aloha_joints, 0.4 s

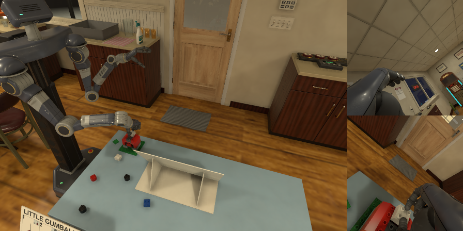R joints -10 41 -11 57 43 -86 -73, 523 28 105, 0 1 -100, -5 100 1, 8, tips 18 31 107, 18 62 108, 6 45 63, -10 43 56, -22 41 51. L joints 24 6 17 130 44 -39 -31, 467 390 448, 89 24 -38, -36 -9 -93, 96, tips 15 12 123, 21 -106 124, 4 -106 125, -13 -107 122, -28 -104 102. Torso joints 590. Base. Camera 1049 -747 955, -25 75 -61, 94 33 3
[0.421, 0.110, 0.303, 2.277, 0.761, -0.685, -0.545, 1.00, 0.015, 0.012, 0.123, 0.021, -0.106, 0.124, 0.004, -0.106, 0.125, -0.013, -0.107, 0.122, -0.028, -0.104, 0.102, -0.168, 0.724, -0.186, 0.992, 0.746, -1.509, -1.270, 0.08, 0.018, 0.031, 0.107, 0.018, 0.062, 0.108, 0.006, 0.045, 0.063, -0.010, 0.043, 0.056, -0.022, 0.041, 0.051, 0.590, 0.000, 0.000, 0.000]

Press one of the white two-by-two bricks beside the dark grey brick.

[0.421, 0.110, 0.303, 2.277, 0.761, -0.685, -0.545, 1.00, 0.015, 0.012, 0.123, 0.021, -0.106, 0.124, 0.004, -0.106, 0.125, -0.013, -0.107, 0.122, -0.028, -0.104, 0.102, -0.168, 0.722, -0.186, 0.989, 0.746, -1.505, -1.274, 0.00, 0.018, 0.039, 0.103, 0.019, 0.053, 0.104, 0.006, 0.045, 0.063, -0.010, 0.043, 0.056, -0.021, 0.041, 0.052, 0.590, 0.000, 0.000, 0.000]
